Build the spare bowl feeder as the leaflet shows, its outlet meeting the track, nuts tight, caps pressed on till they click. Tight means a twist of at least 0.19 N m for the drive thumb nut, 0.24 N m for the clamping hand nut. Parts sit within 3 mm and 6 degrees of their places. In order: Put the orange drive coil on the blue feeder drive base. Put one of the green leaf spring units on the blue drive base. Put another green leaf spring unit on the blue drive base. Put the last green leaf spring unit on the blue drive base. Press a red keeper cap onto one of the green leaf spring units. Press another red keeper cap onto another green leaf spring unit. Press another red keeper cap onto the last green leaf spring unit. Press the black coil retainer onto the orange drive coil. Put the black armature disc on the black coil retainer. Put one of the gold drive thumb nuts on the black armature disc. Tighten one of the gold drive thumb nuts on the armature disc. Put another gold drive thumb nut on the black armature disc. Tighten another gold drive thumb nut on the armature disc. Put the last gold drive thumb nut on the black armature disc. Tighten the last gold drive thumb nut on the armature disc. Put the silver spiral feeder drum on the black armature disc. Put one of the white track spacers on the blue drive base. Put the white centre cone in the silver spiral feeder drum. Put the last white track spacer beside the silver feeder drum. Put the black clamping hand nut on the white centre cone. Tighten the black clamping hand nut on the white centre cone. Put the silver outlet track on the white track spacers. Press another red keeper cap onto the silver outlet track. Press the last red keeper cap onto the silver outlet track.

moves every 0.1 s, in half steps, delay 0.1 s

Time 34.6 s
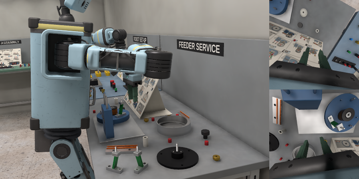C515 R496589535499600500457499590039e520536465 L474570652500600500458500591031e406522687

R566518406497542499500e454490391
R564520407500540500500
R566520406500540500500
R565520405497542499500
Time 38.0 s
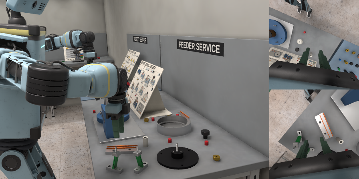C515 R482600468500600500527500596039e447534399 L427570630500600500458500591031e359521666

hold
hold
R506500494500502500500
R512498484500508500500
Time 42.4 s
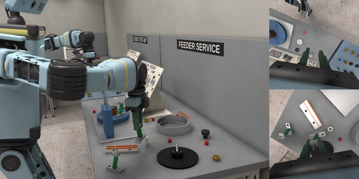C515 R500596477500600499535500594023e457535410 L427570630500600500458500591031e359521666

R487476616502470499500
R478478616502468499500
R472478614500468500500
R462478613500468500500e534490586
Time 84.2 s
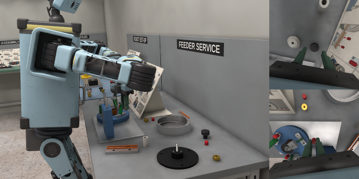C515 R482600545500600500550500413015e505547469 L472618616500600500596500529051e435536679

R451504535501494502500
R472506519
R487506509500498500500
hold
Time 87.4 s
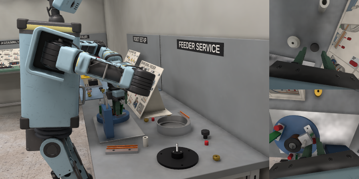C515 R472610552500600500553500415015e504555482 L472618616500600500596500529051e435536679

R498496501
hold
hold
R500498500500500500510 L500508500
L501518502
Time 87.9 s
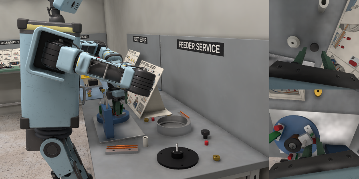C515 R472610552500600500553500415015e504555482 L472618616500600500596500529051e435536679

R502500499 L501532502
L502538504e508512494
L500530500e506508494
R500500500 L501516502
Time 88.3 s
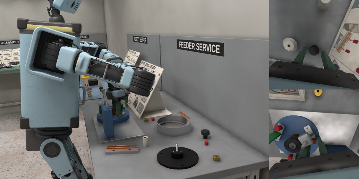C515 R472610552500600500553500415025e504555482 L472625617500600500596500529051e436539678

L500506500
hold
hold
L500500500502500499460
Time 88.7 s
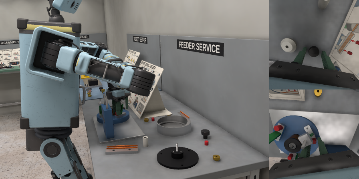C515 R472610552500600500553500415025e504555482 L472626617500600500596500529051e437539677

L500500500500500500460
L500500500500500500460
L500500500500500500490
L498500501500500500490
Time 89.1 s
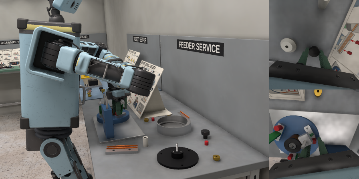C515 R472610552500600500553500415025e504555482 L472626617500600500596500529035e437539677

L500500500500500500490
L500500500
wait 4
R500494500 L500496500
R500488500 L501488497
R504478495 L508476489
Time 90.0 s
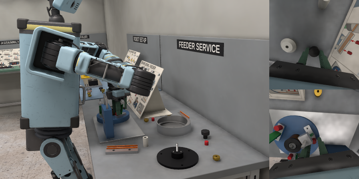C515 R472609552500600500553500415025e504555482 L472626617500600500596500529035e437539677

R510468488500496500500 L518464479
R522466468500490500500 L535454459
R535472447500484500539 L545450440
R555484424500478500500 L549446422
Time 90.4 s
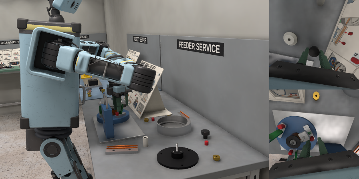C515 R474603549501600500556500417025e505551478 L476619612500600500596500529035e441537675

R565496409500474500500e479462384 L546448412e572478435
R569504400500472500500e467462377 L529448405
R570510397500470500500e455468381 L506450404
R571512395500470500500e446472390 L475454407
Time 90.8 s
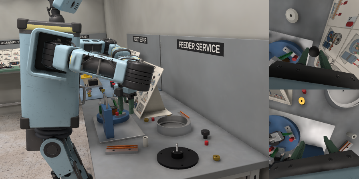C515 R487602531501600500570500429064e502543455 L485607594500600500596500529035e455532662

R572512396500470500500e442474404 L449460412
R570512397500470500500e441476418 L430466424
R570512397500468500500e443478431 L421474436
R570512397498468501500e449480443 L429486452
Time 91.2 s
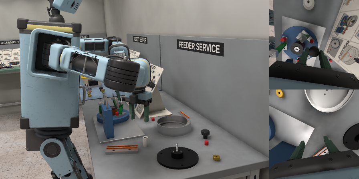C515 R503604508500600500584500446064e490537433 L476598575501600500596499529035e465529650

R570512397498470501500 L446494467
R573512398499470498500 L468500483
R571512399499470498500 L485502492
R567512401500470500500
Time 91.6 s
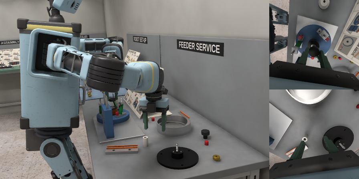C515 R519607487500600500594500466064e480534423 L465596567501600500596499529035e468530643

R564514407500472500500
R553516424500478500500
R537514446500484500500
R522510468499490498500
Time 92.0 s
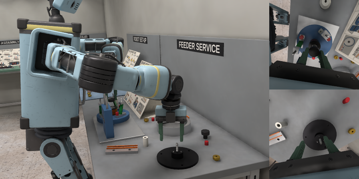C515 R532610467499600500599501485064e476534420 L464596567500600500596500529035e468530643

R510506485499494498500
R503504496
hold
hold
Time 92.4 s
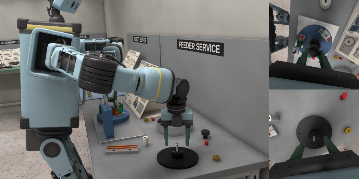C515 R535611463500600500600500490064e476534420 L464596567500600500596500529035e468530643

R500500500
hold
L500502500
L500506500
L500510500
L500510500
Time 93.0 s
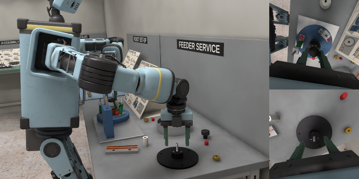C515 R535611463500600500600500490064e476534420 L464597567500600500596500529035e468530643

L500510500
L502512499
L502512499
L500512500
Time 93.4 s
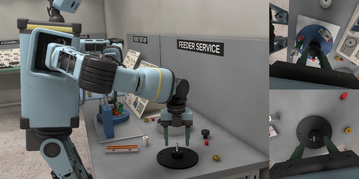C515 R535611463500600500600500490064e476534420 L464599567500600500596500529035e468532643

L500512500
L500512500
L500510500
L500510500
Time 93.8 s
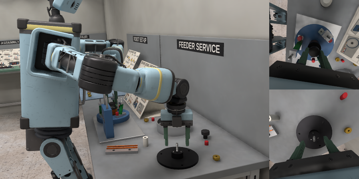C515 R535611463500600500600500490064e476534420 L464602567500600500596500529035e468534643

L500512500
L500512500
L500512500498500501500
L500512500
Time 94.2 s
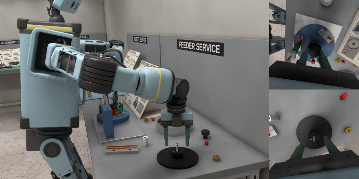C515 R535611463500600500600500490064e476534420 L464604567500600500596500529035e468535642

L500510500
L500512500
L499512498500500500500
hold
hold
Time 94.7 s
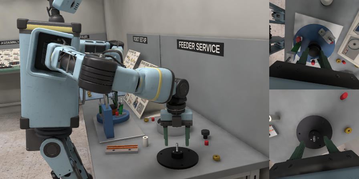C515 R535611463500600500600500490064e476534420 L464605567501600499596500529035e468536643

L499508498
L499504498
L499500498
L499498498
L499496498
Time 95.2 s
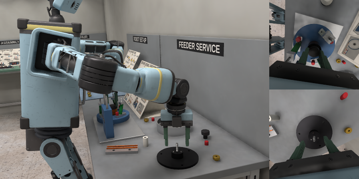C515 R535611463500600500600500490064e476534420 L464605567500600499596500529035e468536643

hold
hold
R500506500 L500498500500500500512
R501516502 L500500500
R499530503
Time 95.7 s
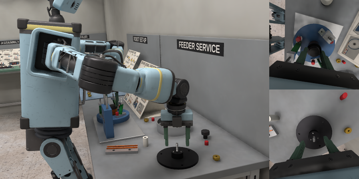C515 R535612463500600500600500490064e476534420 L464605567501600499596500529047e468536643

R500540504
R501542502
R500536500e509506509
R500524500
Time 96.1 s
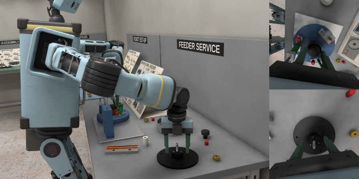C515 R536620464500600500600500490064e478537422 L464605567500600499596500529047e468536643

R501512502
hold
hold
R500498500500500500460
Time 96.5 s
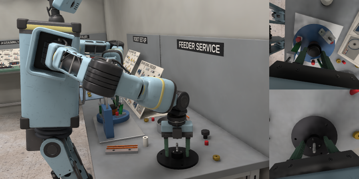C515 R536623464500600500600500490064e478537423 L464605567500600499596500529047e468536643

R500500500500500500460
R500500500500500500460
R500500500500500500460
R500500500500500500490
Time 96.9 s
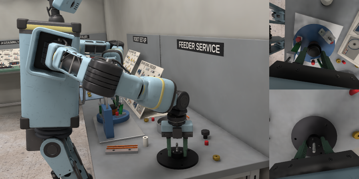C515 R536622464500600500600500490045e478537422 L464605567500600500596500529047e468535643

R500500500500500500490
R500500500500500500490
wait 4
R500496500 L500496500
R498488501 L501490502
R494472510500504500500 L506474508
R487456523500508500500 L512460514
R474442541500512500500 L525446525
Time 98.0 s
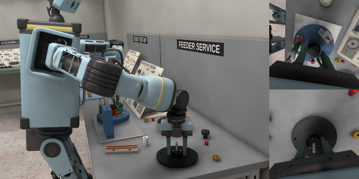C515 R535620464500600500599500489045e478536422 L465602568500600500596500529047e467534644

R464436555500518500500 L536440538500500500494
R456434571500522500500 L547440550
R449436579500526500500 L557448560
R445438584500528500500 L566464569501500502500
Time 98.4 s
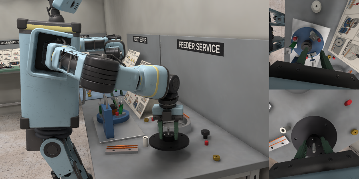C515 R528608475500600500597500477045e477533421 L472590575501600500596499529041e464526652

R446440585501528502500 L571478573e469480544
R445440588501528502500e534488525 L572490575e470488538
R444440586500528500500e540486533 L571498573e476496531
R444440586500526500500e544486540 L557504560
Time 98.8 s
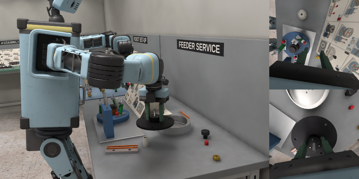C515 R515595493500600500590500457045e482532425 L487584591500600500596500529041e457521661

R444440586501526502500e549488549 L541508544
R446440585500528500500e552484556 L525508525
R444440586500528500500e556482568 L511508512
R444438586500528500500e555476577
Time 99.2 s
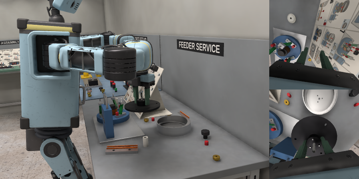C515 R503583511500600500579500439045e492529435 L496586601499600500596501529041e454522665

R442440587500528500500e553472587
R442444587500528500500e550468594 L500500500
R442450587501530502500e545466603
R441464590501530502500e538470609
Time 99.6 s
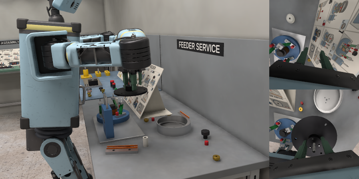C515 R490571529500600500565499424045e503523454 L497586602500600500596500529041e454522665

R440482593500530500500e528478617
R440506591500530500500e520492619
R441530586500528500500e512506612
R446548578501526502500e505522604
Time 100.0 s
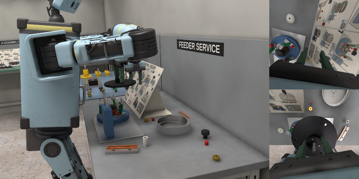C515 R477567548500600500546499411045e509518479 L497586602500600500596500529041e454522665

R452552571502524499500e498526594
R461552555500520500500e495528573
R471540540500514500500e493522551
R485526524501508502500e496516527
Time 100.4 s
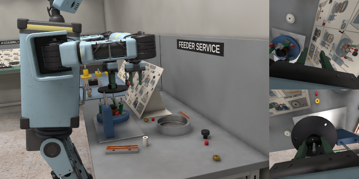C515 R467578563500600499530499405045e509524499 L497586602500600500596500529041e454522665

R494514510
R499504503
hold
hold
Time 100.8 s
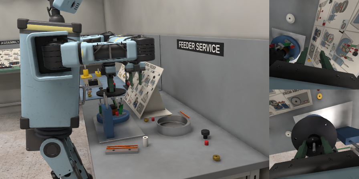C515 R465582566500600500527500404045e508526503 L497586602500600500596500529041e454522665

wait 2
R500498500
R500500500
R500504500
R500506500
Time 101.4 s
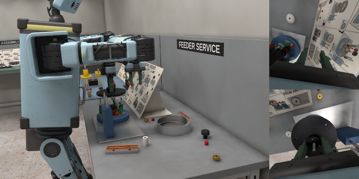C515 R465583567500600500527500404045e508526503 L497586602500600500596500529041e454522665

R500508500
R500508500
R498508501
R498508501502500499500
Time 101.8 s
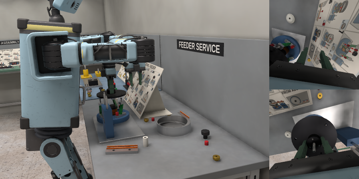C515 R465585567500600500527500404045e508528503 L497586602500600500596500529041e454522665

R500508500
R499508498
R499508498
R500508500
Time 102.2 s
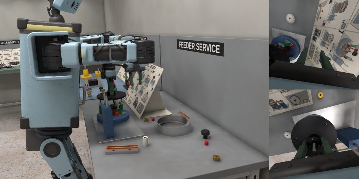C515 R465587567500600501527501404045e508529503 L497586602500600500596500529041e454522665

R501506502
R500506500
R500508500
R500508500
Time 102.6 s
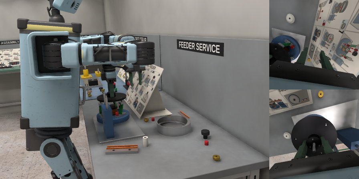C515 R465590567500600501527501404045e508530503 L497586602500600500596500529041e454522665

R500508500
R499508498
R499506498
R500504500
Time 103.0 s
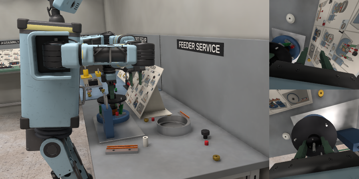C515 R465592567500600501527501404045e508532503 L497586602500600500596500529041e454522665

hold
R498500501
hold
hold
R500502500500500500512
